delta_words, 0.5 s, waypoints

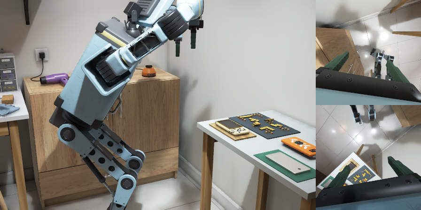R 168 248 1714, 0 100 0, 8 0 100, 110. L 116 347 2058, 0 100 0, -7 0 -100, 110. Base. Camera 590, 0 31 95, 100 0 0

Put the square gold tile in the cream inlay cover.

R left 1 tipaway 0 L right 0 tipaway 0 B524479663
